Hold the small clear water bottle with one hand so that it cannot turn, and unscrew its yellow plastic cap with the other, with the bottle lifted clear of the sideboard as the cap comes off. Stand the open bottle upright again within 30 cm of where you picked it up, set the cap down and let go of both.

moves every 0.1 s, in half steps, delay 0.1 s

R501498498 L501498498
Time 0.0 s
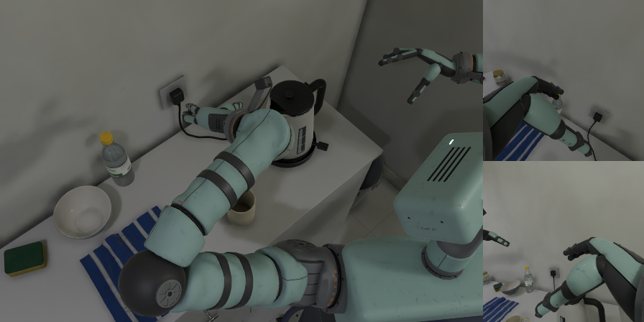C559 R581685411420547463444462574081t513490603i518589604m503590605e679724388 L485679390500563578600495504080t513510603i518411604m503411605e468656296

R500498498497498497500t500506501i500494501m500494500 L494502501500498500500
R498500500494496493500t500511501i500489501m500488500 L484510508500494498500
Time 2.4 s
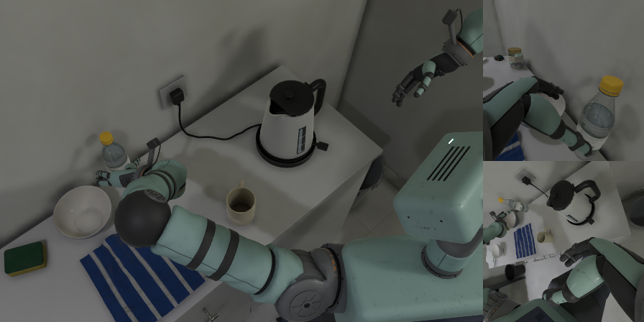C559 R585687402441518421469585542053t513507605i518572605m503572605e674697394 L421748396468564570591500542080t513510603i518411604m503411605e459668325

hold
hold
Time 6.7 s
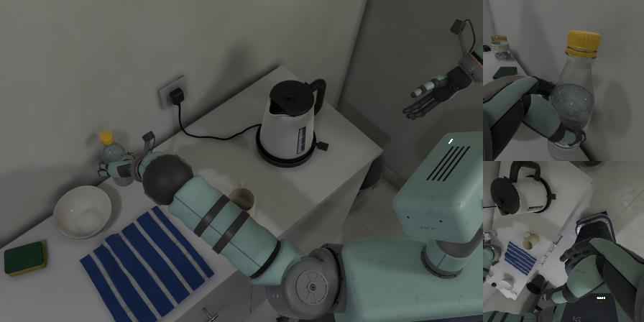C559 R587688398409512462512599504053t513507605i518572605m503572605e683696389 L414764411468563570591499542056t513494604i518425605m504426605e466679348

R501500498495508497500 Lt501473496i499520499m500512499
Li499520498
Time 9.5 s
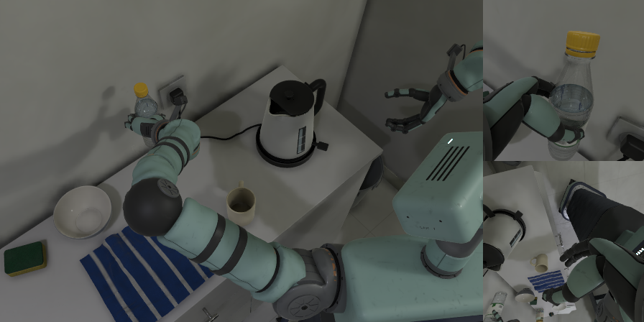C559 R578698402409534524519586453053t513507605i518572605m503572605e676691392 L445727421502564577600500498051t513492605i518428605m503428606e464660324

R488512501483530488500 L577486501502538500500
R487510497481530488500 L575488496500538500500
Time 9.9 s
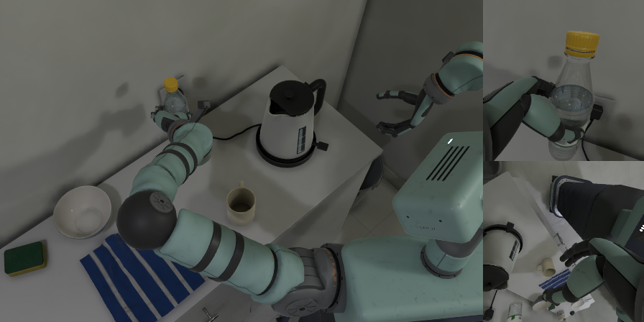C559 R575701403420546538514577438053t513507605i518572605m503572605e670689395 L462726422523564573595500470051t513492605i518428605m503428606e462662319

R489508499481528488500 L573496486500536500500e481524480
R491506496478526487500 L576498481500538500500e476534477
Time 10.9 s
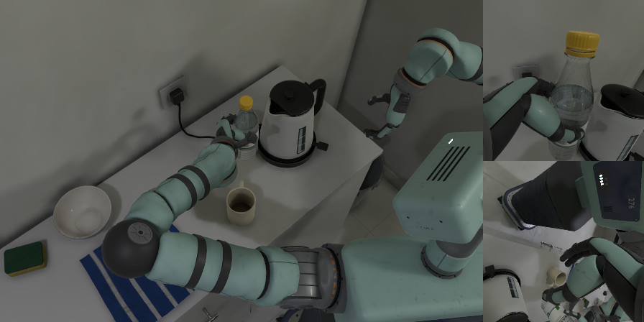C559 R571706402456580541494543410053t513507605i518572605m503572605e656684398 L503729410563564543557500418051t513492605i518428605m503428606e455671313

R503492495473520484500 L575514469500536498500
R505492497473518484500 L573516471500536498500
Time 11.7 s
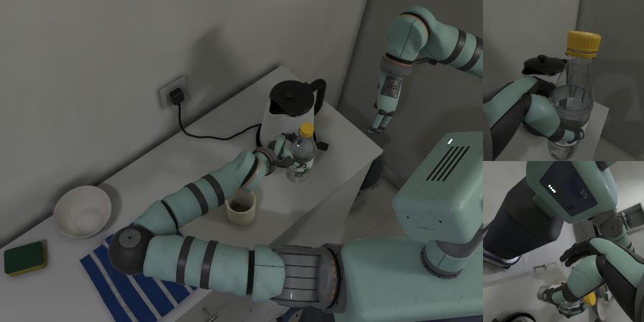C559 R572705402492599510470507405053t513507605i518572605m503572605e645681399 L539740399577564501501500400051t512492605i518428605m503428606e450709330

R478530503485530489500 L580534507498536499500
R470538503490532492500 L576534514500534500500
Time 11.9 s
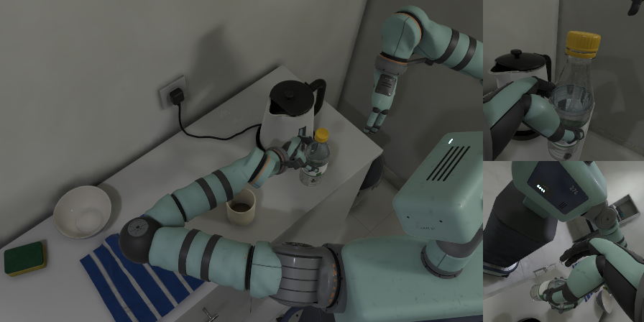C559 R571706402496600505463503407053t513507605i518572605m503572605e644683400 L546743399577564492490500401051t512492605i518428605m503428606e451712334

R466542504495530497500 L566532518500528500500
R471536501498524500500 L549524516500520500500
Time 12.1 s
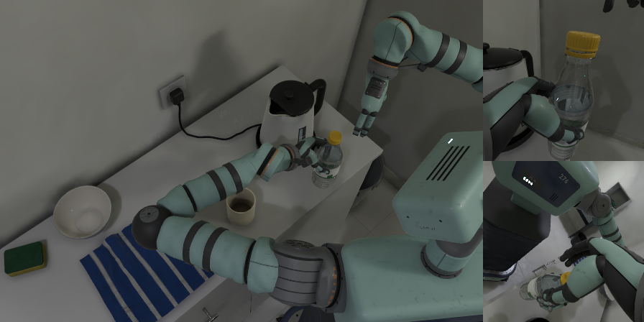C559 R567712403500600500449500414053t513507605i518572605m503572605e641688401 L556749401575564480474500404051t512492605i518428605m503428606e457720347

R481524499500516502500 L532514511500512500500
R491510496500508502500 L517504504500506500500
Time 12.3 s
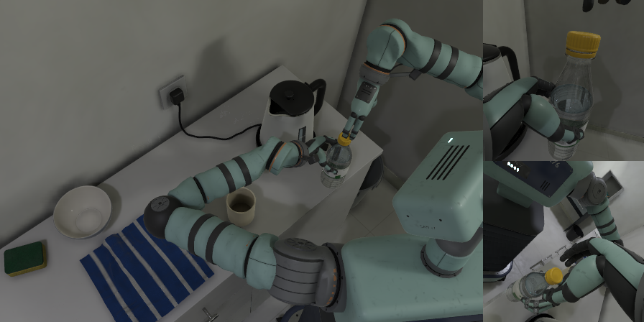C559 R564716403500600499444500417053t513507605i518572605m503572605e641690401 L560751402573564475468500405051t512492605i518428605m503428606e459722350

R499502496 L506498500
hold
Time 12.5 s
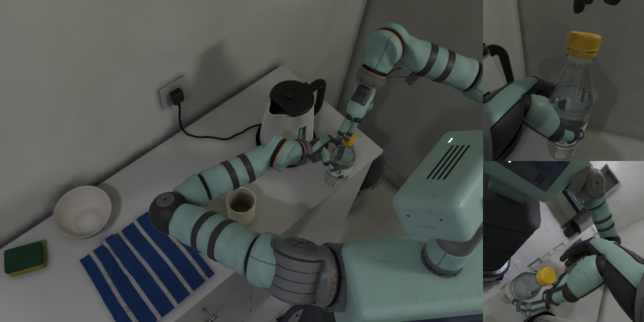C559 R563717403500600499441500420053t513507605i518572605m503572605e641692401 L562752403572563473465500406051t512492605i518428605m503428606e461723352

hold
hold
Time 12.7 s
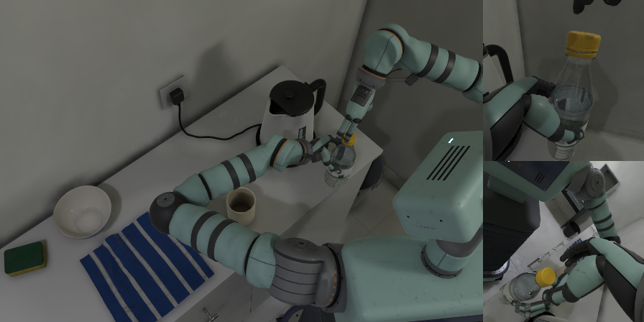C559 R563718403500600500441500420053t513507605i518572605m503572605e641692401 L562752403573563473465500406051t512492605i518428605m503428606e461723352

hold
R501502496t500502500i500497500m500497500
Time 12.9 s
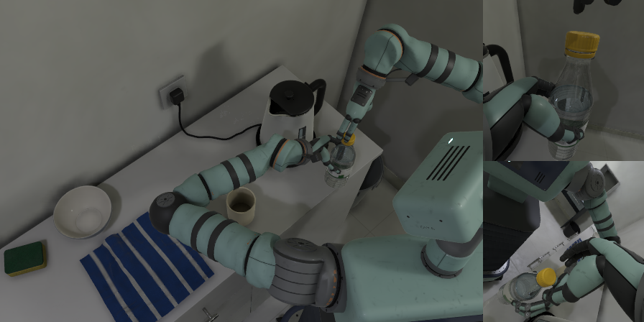C559 R563718403500600500441500420053t513507605i518572605m503572605e641692401 L562752403573563473465500406051t512492605i518428605m503428606e461723352

R500510492502500500500t500504500i500495500m500495500
R502520491i500495500m500495500
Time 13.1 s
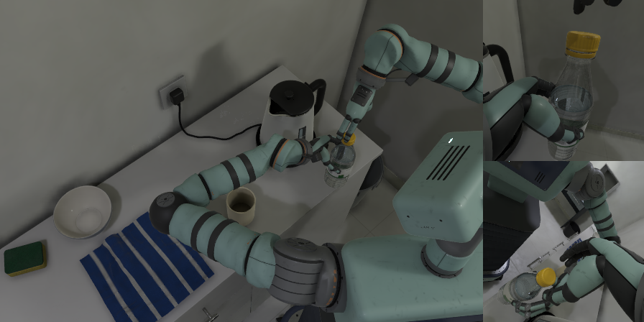C559 R562718403500600500441500420051t513508605i518571605m503571605e641692401 L562752403573563473466500406051t512492605i518428605m503428606e461723352

R502526493t500504500i500495500m500495500 Lt504474495i499517498
R503522495t500504500
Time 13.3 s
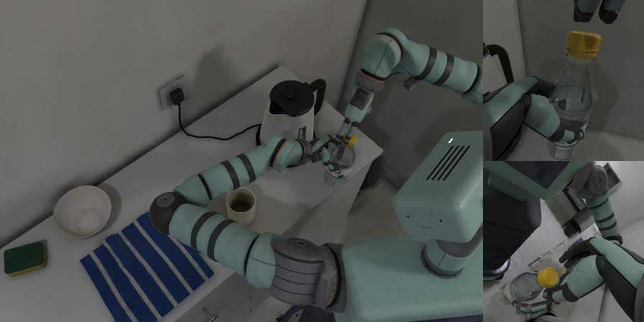C559 R562720403500600500441500420046t513510605i518568605m504568605e641693402 L562752403573563473466500406051t512492605i518428605m503428606e461723352

R503512497t500502500m500499500
R503504497t500509499i500494499m500497499
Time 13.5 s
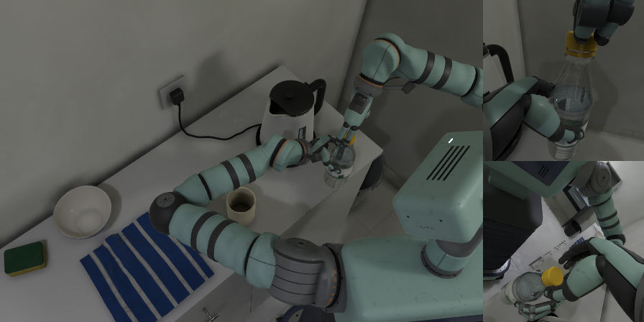C559 R562724402500600500441500420040t513512605i518565605m504565605e641696402 L562752403573563473466500406051t513492605i517428605m503428606e461723352

Rt500501500i500499500m500499500
Ri500501500
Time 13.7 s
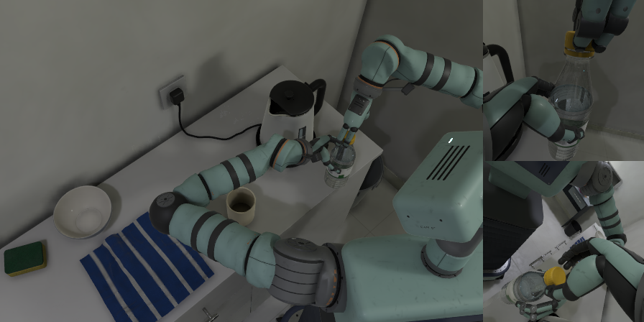C559 R562724402500600500441500420035t513516604i518562605m504564605e641696402 L562752403573563473466500406051t513492605i517428605m503428606e461723352

Rt500498500
Rt500503500i500498500m500497500
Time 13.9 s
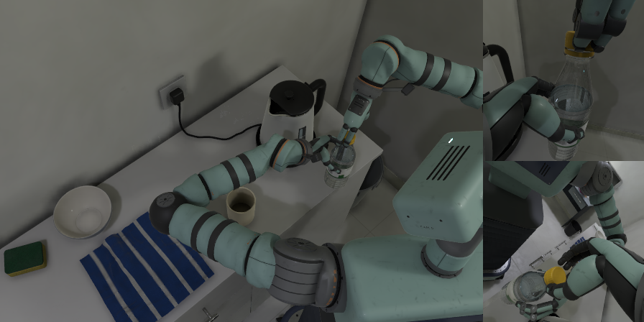C559 R562724402500600500441500420037t513515605i518564605m504564605e641696402 L562752403573563473466500406051t513492605i517428605m503428606e461723352

Rt500505500i500496500m500495500
Rt500505500i500496500m500495500
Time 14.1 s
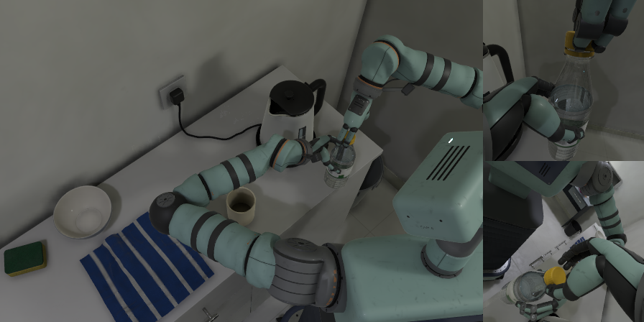C559 R562724402500600500441500420034t513516605i518563605m504563605e641696402 L562752403573563473466500406051t513492605i517428605m503428606e461723352

Rt500505500i500496500m500495500
Rt500499500i500496500m500495500
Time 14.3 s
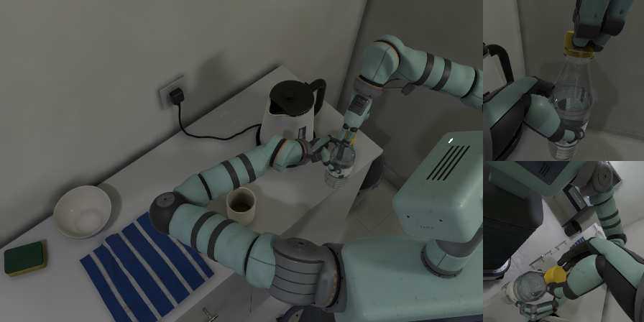C559 R562724402500600500441500420030t513518605i518560605m504560605e641696402 L562752403573563473466500406051t513492604i517428605m503428606e461723352

Ri500496500m500499500
Rt500502499i500501500
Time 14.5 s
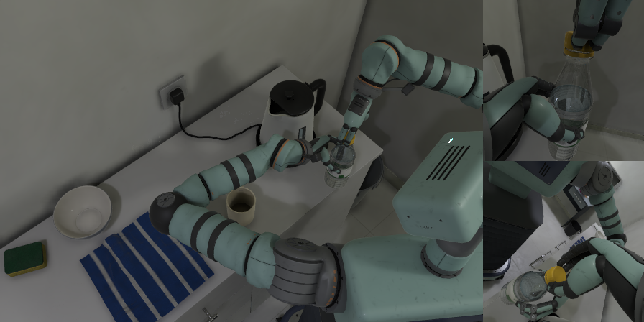C559 R562724402500600500441500420028t513517605i518558605m504558606e641696402 L562752403573563473466500406051t513492604i517428605m503428606e461723352

Rt501515497i500495499m500497499
Rt502525492i499488496m500492497
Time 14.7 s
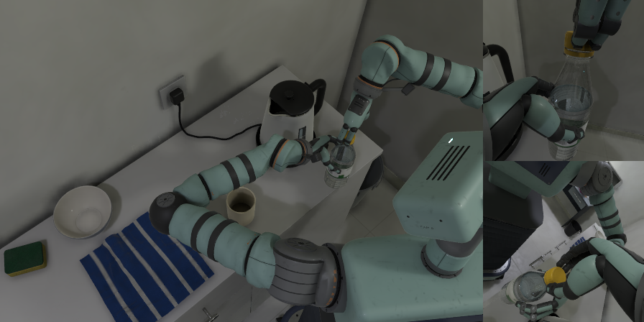C559 R562724402500600500441500420028t513518604i518558605m504558606e641696402 L562752403573563473466500406051t513492604i517428605m503428606e461723352

Rt503527491i499484495m500490496
R501496498500496500500t502525492
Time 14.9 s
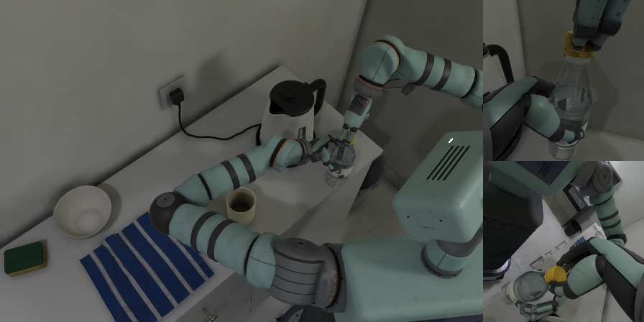C559 R562724402500600500441500420024t513521604i517557605m503558605e641696402 L562752403573563473466500406051t513492604i517428605m503428606e461723352

R501496498500480500500m501489496
R501496496500458500500t502522493i500487496m501491497
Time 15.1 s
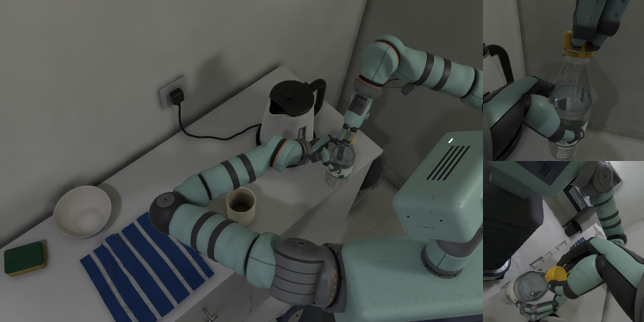C559 R562724403500600500443500417024t513521604i517557605m503558605e640695402 L562752403573563473466500406051t513492604i517428605m503428606e461723352

R501496496502430500500t501520494i500488497
R501496496502410500500t499523492i500486496m501491497
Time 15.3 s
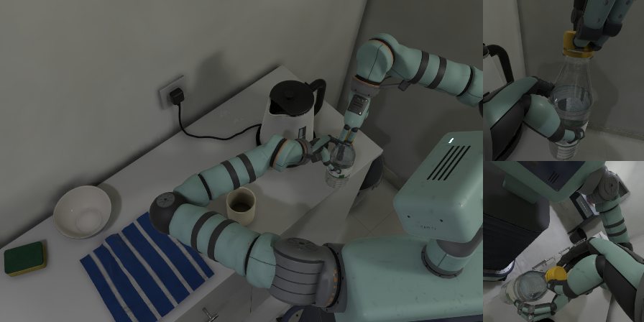C559 R562724403500600500461500408023t516521604i518557605m503557605e634691401 L562752403573563474466500406051t513492604i517428605m503428605e461723352

R501496496500402500500t498527490i499484494m501490496
R501496496500400500500t499529489i499483494
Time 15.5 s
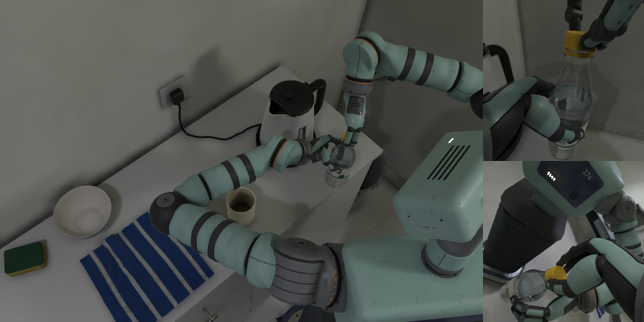C559 R562724403500600500497500400023t515521604i518556605m504557605e625684398 L562752403573563474466500406051t513492604i517428605m503428605e461723352

R503494495502400500500m500489496
R503494495502400500500t500529488
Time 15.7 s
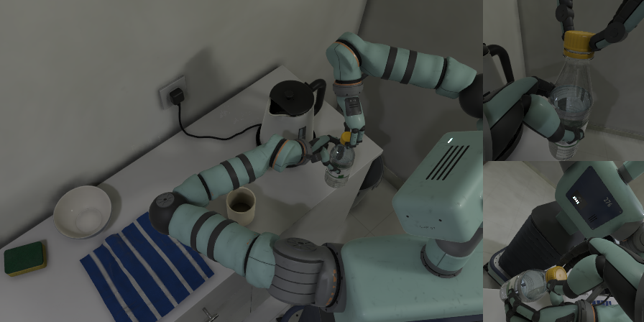C559 R562724403500600500535500406023t514521604i518556605m504557605e616677394 L562752403573563474466500406051t512492604i517428605m503428605e461723352

R503494497502400500500
R503494497502400500500
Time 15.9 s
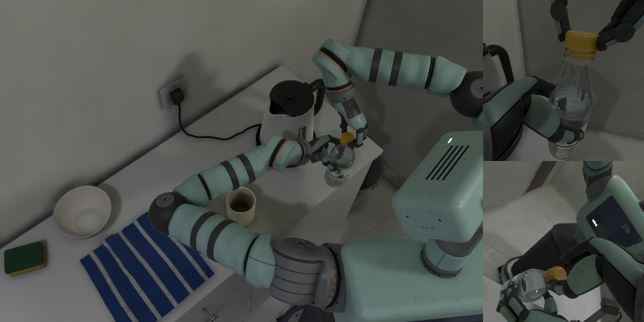C559 R562724402499600500567500426023t514521604i518556605m503557605e609670389 L562752403573563474466501406051t512492604i517428605m503428605e461723352

R503496497501400498500
R503496497501400498500
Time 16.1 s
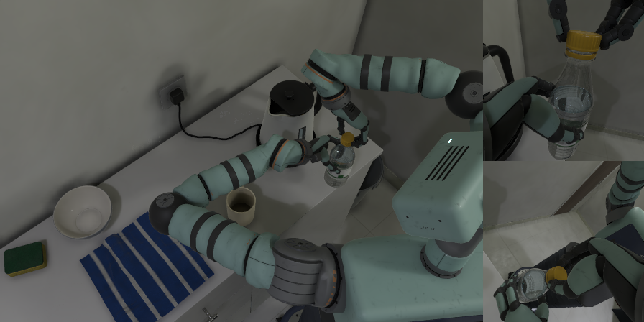C559 R562724403500600500585500448023t514521604i518556605m503557605e607667386 L562752403573563474466501406051t512492604i517428605m503428605e461723352

R503494495502400500500e508466484
R503494495502400500500
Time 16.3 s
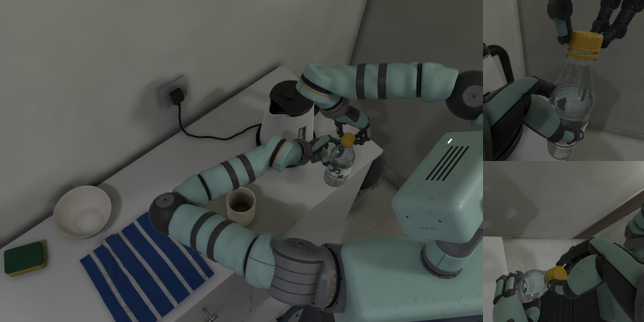C559 R562724403501600500599499483023t514521604i518556605m503557605e605663383 L562752403573563474466501406051t511492604i517428605m503428605e461723352

R503494497500400500500
R503494497500400500500
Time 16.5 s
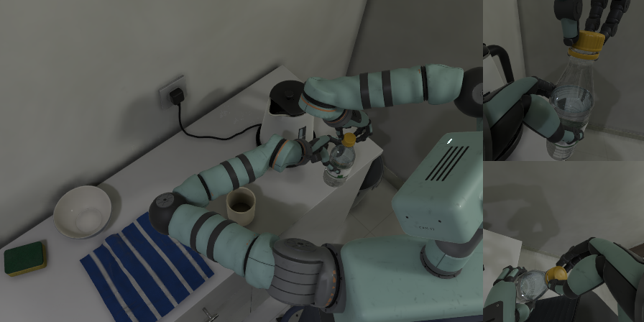C559 R562724402501600500595499531022t513522604i518556605m503558605e610657382 L562752403573563474466501406051t512493604i517428605m503428605e461723352

R503494497500400502500
R501496498500400502500e564488517
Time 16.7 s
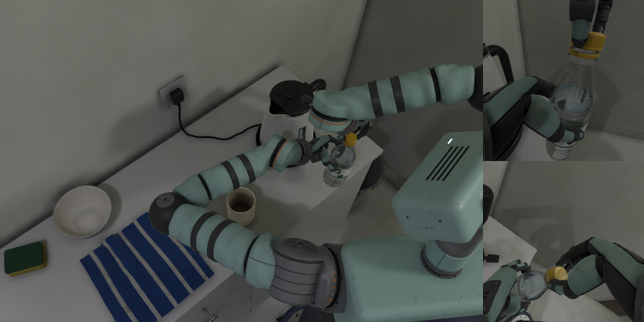C559 R562724403501600500577499564023t513522604i518556605m503558605e615654382 L562752403573563474466500406051t512493604i517428605m503429605e461723352

R501496498500402500500
R503494497500402500500
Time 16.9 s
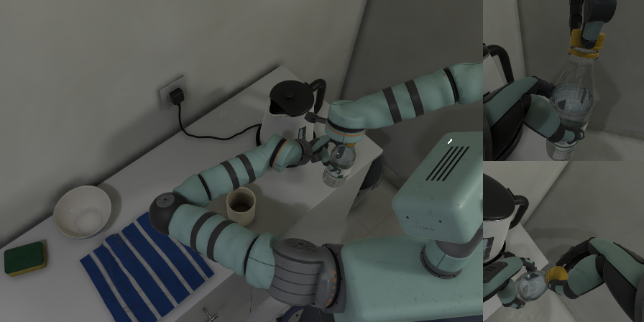C559 R562724403501600501546499589022t513522604i518556605m503558605e623654384 L562752403573563474466500406051t513493604i517428605m503429605e461723352

R503494497498402500500t501528489m501487495
R503496497498402500500
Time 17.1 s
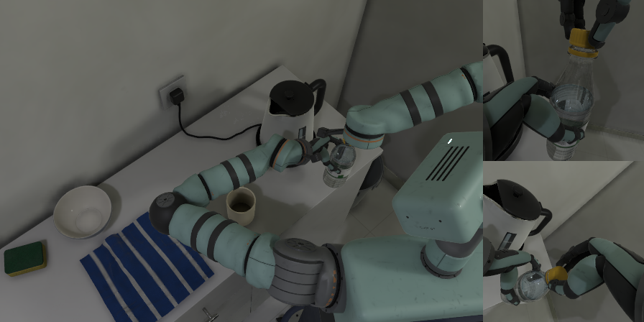C559 R562724402501600501510499600023t513522604i518556605m503558606e632654386 L562752403573563473466500406051t513493604i517428605m503429605e461723352

R501496498498402500500
R503496497498404500500
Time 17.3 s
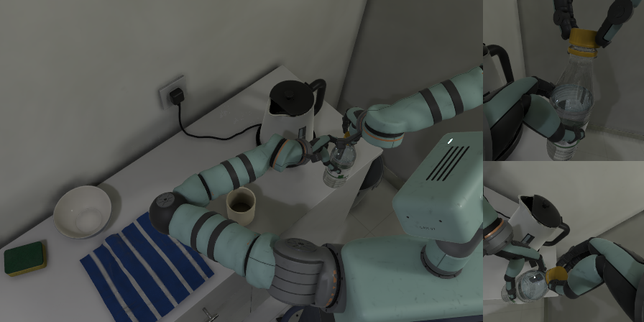C559 R562724402501600500471500596023t512522604i518556605m503558605e642657389 L562752403573563473466500406051t513493604i517428605m503429605e461723352

R504496499498404500500
R502496500498404500500
